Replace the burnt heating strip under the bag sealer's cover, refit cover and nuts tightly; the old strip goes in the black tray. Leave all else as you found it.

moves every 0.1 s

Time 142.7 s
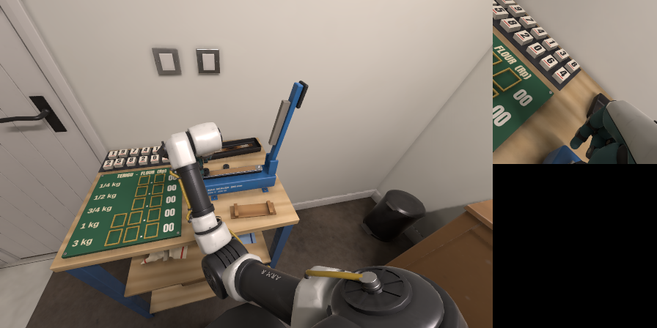C542 R463615366500600500459500591019t516523624i515569625m507544574r490540566l478539559e494618290 E465537

R517499484t501503500
R521498501t499500500
R524498509
R526499510
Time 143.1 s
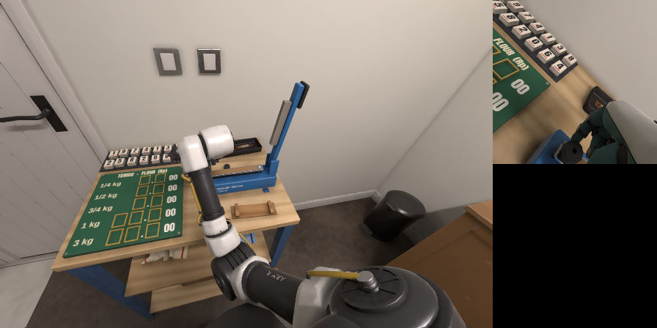C542 R471615366500600500459500591021t516524624i515576626m507544574r490540566l478539559e499621290 E465537

R512499517i499492499
R494498523i500492499
R481497513i500498500
R478498497i500501500
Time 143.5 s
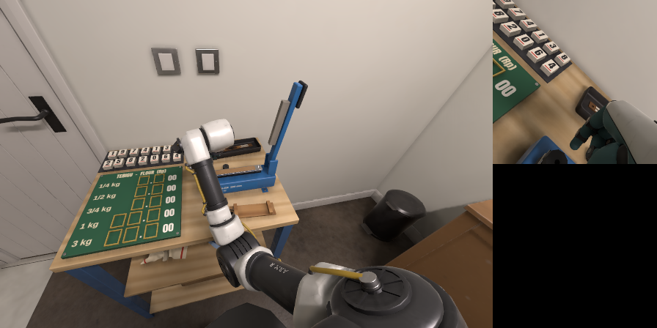C542 R469615372501600500459501591019t512523624i515568625m507544574r490540566l478539559e501619295 E465537

R476498489
R477498488i500501500
R488499479t509507500
R505499473t506509499
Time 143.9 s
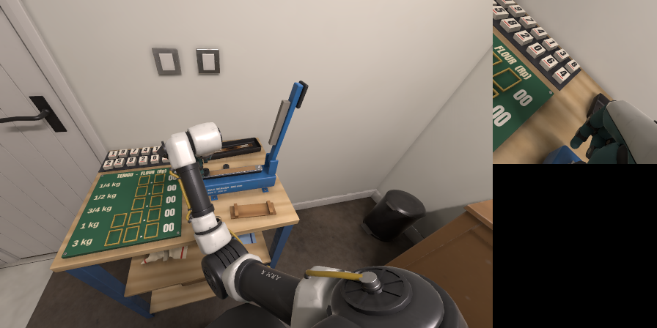C542 R463615366500600500459500591019t516523624i515570625m507544574r490540566l478539559e494618290 E465537

R518499484t501503500
R522498501t499500500
R524498509
R525499510t499499500
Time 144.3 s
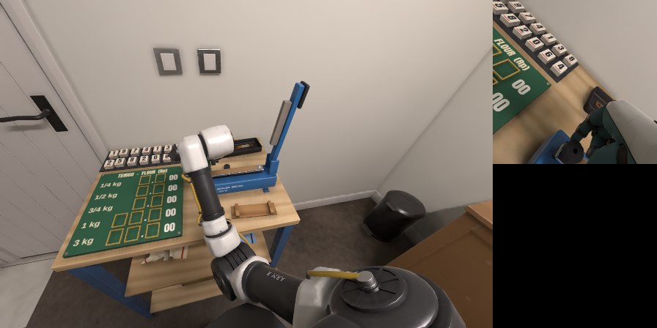C542 R470615365500600500459500591021t516525624i516577626m507544574r490540566l478539559e500621290 E465537

R513499518i498492499
R495498524i499491499
R482498513i500498500
R477498496
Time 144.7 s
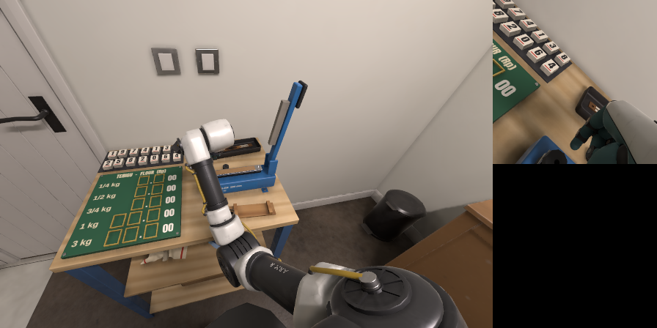C542 R469615372501600500459501591018t512523624i515568625m507544574r490540566l478539559e501619295 E465537

R475498489
R476498489i500501500
R486499487t513504501
R499498486t516509500
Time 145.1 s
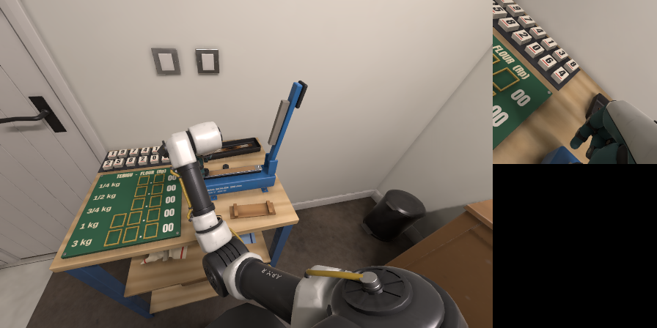C542 R462615368500600500459500591022t512520625i515569625m507544574r490540566l478539559e494618291 E465537

R513499493t506506500
R517498500t500501500
R512498502t497499500
R505498500
